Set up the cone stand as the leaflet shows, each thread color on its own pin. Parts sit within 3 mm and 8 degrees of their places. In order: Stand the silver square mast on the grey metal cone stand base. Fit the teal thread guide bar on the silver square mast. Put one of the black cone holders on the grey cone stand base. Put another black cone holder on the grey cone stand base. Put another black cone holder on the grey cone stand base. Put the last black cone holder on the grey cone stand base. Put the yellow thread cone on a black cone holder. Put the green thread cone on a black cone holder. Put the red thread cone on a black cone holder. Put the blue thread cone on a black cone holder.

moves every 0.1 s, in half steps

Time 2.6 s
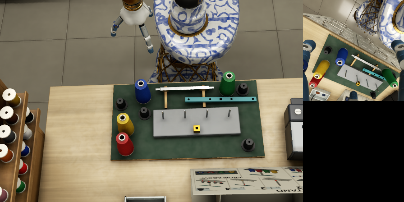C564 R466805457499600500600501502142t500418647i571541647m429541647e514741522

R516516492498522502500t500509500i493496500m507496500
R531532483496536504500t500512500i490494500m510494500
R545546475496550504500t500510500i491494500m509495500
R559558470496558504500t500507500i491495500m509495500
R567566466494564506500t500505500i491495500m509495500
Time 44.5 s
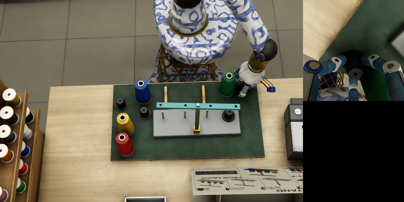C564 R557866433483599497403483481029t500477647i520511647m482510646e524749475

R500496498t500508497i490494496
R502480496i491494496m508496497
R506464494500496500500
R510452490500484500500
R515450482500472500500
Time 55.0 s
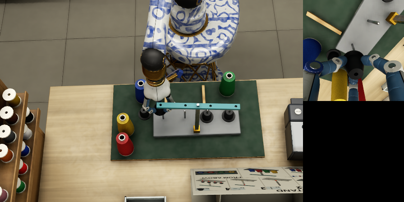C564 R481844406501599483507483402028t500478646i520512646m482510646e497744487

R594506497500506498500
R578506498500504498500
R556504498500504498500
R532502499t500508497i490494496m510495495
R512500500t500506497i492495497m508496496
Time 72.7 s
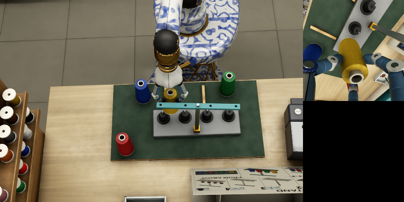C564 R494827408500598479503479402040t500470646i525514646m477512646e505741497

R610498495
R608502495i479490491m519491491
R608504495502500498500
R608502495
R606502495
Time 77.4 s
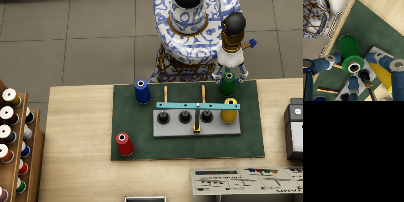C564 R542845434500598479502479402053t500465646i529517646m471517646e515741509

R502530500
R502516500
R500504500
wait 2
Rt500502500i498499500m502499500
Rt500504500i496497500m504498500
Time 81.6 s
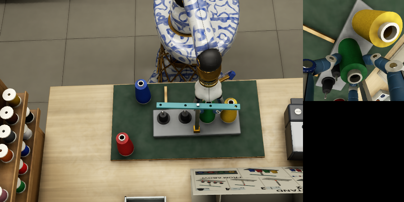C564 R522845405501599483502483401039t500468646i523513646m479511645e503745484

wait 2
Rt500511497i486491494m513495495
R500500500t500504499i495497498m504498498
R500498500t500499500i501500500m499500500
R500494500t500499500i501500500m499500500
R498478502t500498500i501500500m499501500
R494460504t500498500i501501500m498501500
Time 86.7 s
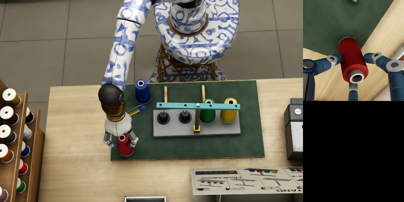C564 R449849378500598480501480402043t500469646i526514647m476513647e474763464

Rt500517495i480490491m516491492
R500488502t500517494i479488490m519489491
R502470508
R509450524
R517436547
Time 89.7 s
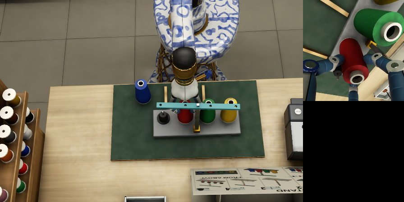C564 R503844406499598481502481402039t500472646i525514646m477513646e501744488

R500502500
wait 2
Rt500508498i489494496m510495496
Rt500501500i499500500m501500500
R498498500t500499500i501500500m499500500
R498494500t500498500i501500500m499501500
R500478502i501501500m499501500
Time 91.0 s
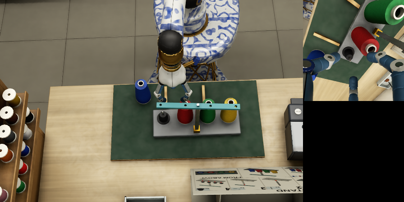C564 R491832413500598481502481402057t500464647i531518647m469518647e505741498

R408504553
R408514553
R413520549
R421520546500500500500
R439516536
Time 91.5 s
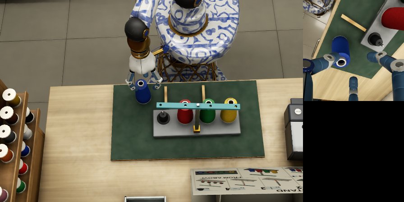C564 R468836427501598479502479402057t500463647i532518647m468518647e505741502

R459512523500500502500
R480506511
R494502504
hold
hold
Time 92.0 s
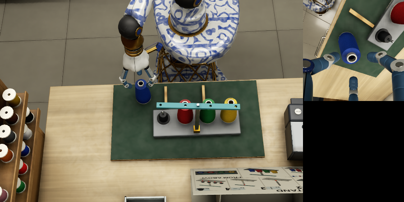C564 R464837429501598479502479402057t500463647i532518647m468518647e504741502

R500514500t500502499i497498499m503498499
R502530500t500506499i492495498m508496498
R502542500t500502500i498499500m502499500
R500544502t500499501i502501501m498501501
R500540502
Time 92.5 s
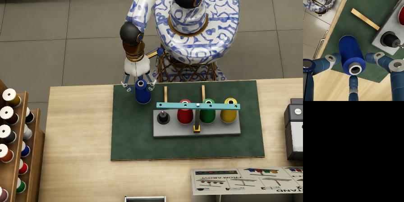C564 R464847429501598480502480402052t500465647i529517647m471517647e500741499

R500530500t500499500i502501500
R502516500
hold
hold
hold
Rt500505500i496498500m505497500
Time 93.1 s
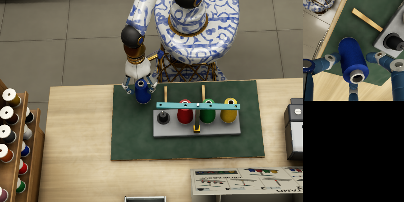C564 R464850429500598479502479402054t500465646i530517647m470517647e499742498

hold
Rt500505500i496498500m505497500
Rt500499500i496498500m505497500
Ri500499500m505497500
Rt500501500i499499500m501499500
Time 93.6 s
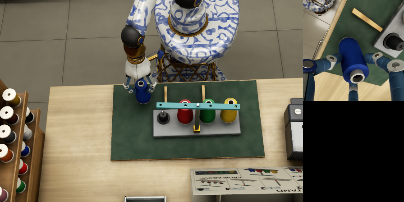C564 R464850429500598479502479402044t500468647i527515647m476513647e499742498

Rt500508498i492496497m508496496
Rt500514496i484491494m515492493
Rt500517494i480489491m520489490
Rm519489491
R500490498
R502472496
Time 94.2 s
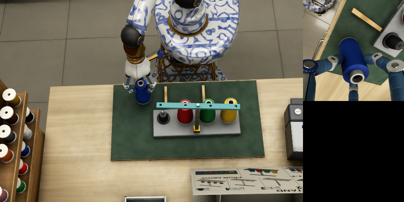C564 R464849429500598479502479402040t500470646i525514646m478513646e499742498

R510452486
R525434471
R537432453
R548438439
R552452433
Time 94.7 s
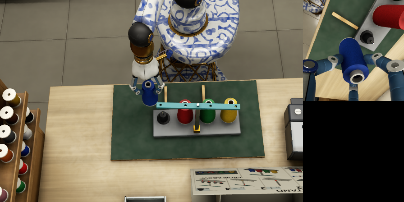C564 R472833419500598479502479402040t500470646i525514646m478513646e503741500

R554468432502500500500
R550482439
R535490455e483506477
R521496475
R506498490498500498500
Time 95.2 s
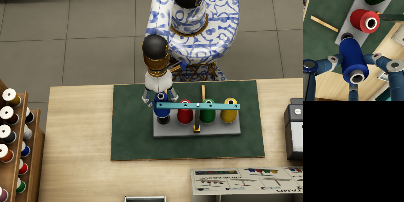C564 R483828405500598481502481402040t500470646i525514646m478513646e499743493

hold
hold
hold
R500512500
R500528500502500500500
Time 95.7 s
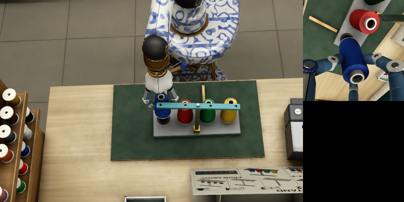C564 R483830405500598480502480402040t500470646i525514646m478513646e499743493

R500538500
R500544502
R500546502
R500546502
R500536500
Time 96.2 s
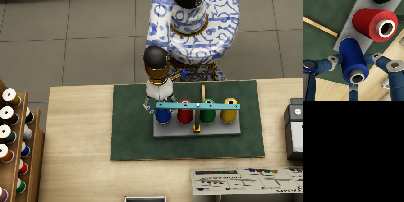C564 R483843405501598481502481402040t500470646i525514646m478513646e496744488

R500526500
R500512500
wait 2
Rt500508497i490495496m509494496
Rt500499500i499500500m501500500
R500498500i501500500m499500500
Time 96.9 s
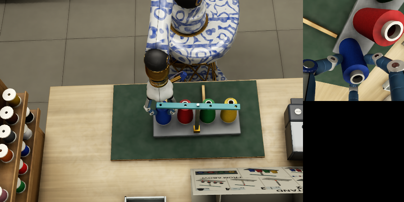C564 R483845405500598481502481402043t500469646i526515646m476514647e495745487

R500494502t500499500i501500500m499501500
R500480504t500498500i502501500m499501500
R500462512t500497500i502501500m498501500
R499446532t500492500i507504500m491505500
R500438554t500494500
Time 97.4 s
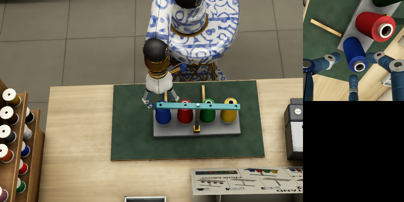C564 R483837409500598481502481402051t500465647i529517647m473516647e499743493

R500444574
R499454586
R499464588
R500470584
R498480564
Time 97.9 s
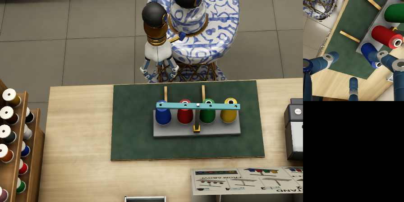C564 R483825432500598480502480402062t500461647i534519647m467520647e516741513

R499488542
R499494522
hold
hold
hold
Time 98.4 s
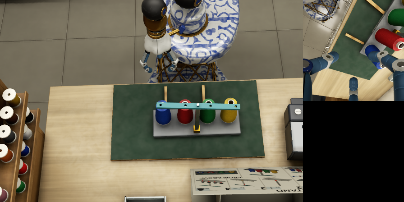C564 R483824436500598481502481402062t500461647i534519647m466520647e520741517

hold
hold
hold
hold
hold
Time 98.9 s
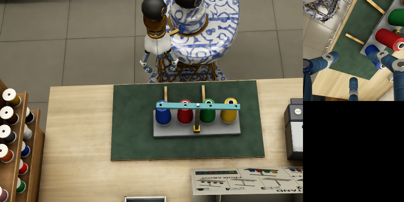C564 R483824436500598481502481402062t500461647i534519647m466520647e520741517

hold
hold
hold
hold
hold
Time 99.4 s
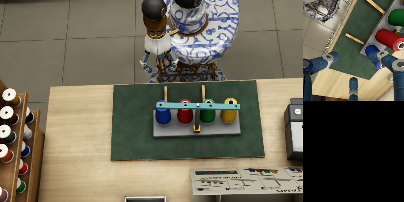C564 R483824436500598481502481402062t500461647i534519647m466520647e520741517

done
